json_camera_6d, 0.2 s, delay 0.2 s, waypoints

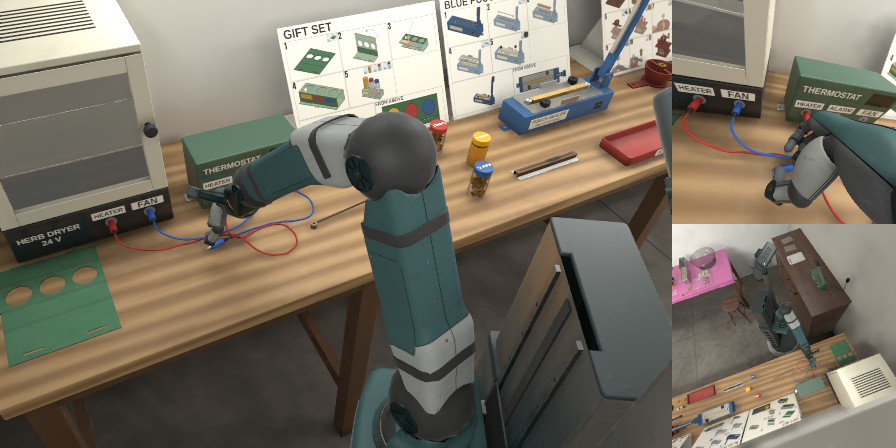R -246 19 1115, -46 74 49, -8 -58 81, 15, tips 17 26 106, 17 68 108, 6 44 74. Base. Camera 858, 6 -71 -70
{"arm": {"position": [-0.246, 0.019, 1.115], "rotation": [-0.883, -0.333, -0.330, -0.084, -0.581, 0.810], "gripper": 0.015, "thumb": [0.017, 0.026, 0.106], "index": [0.017, 0.068, 0.108], "middle": [0.006, 0.044, 0.074]}, "base": [0.000, 0.000, 0.000]}

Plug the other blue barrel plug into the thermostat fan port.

{"arm": {"position": [-0.224, 0.034, 1.133], "rotation": [-0.888, 0.079, -0.454, -0.387, -0.663, 0.641], "gripper": 0.015, "thumb": [0.017, 0.026, 0.106], "index": [0.017, 0.069, 0.107], "middle": [0.006, 0.044, 0.074]}, "base": [0.000, 0.000, 0.000]}
